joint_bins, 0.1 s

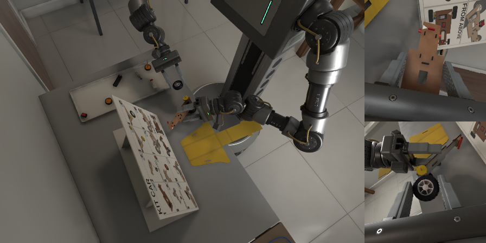R joints 54 43 -84 121 -26 -9 -100, 403 -24 114, 9 86 -50, 90 -28 -33, 42. L joints 12 35 -68 121 27 -38 -79, 448 77 50, 77 -50 -40, 22 -37 90, 59. Torso joints 767. Base. Camera 801 436 1032, -31 -31 -90, -79 61 6

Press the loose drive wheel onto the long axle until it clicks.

126 128 128 128 130 129 126 83 128 128 128 128 128 128 128 131 128 128 128 128
